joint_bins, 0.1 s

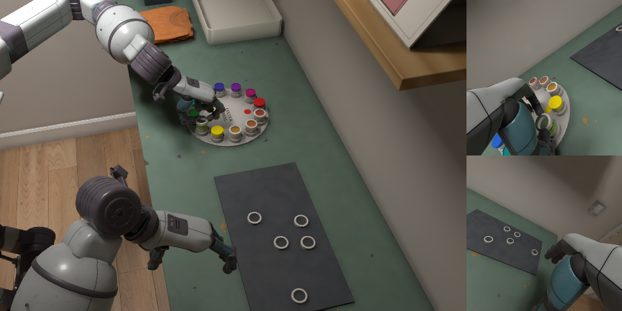R joints 99 60 -34 123 -115 101 -135, 681 -306 227, 0 0 -100, 100 0 0, 119, tips 21 -14 152, 30 130 154, 6 130 155. L joints 118 65 -83 126 50 -79 73, 704 268 49, 2 1 -100, -98 -18 -2, 16, tips 24 -33 133, 26 -83 135, 9 -55 79. Torso joints 280. Base. Camera 732 -805 1088, 4 67 -74, 100 -6 0

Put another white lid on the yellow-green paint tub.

128 128 128 128 128 128 128 255 128 128 128 128 128 128 128 128 128 128 127 129 125 134 128 125 2 128 128 128 128 128 128 128 128 128 128 128 128 128
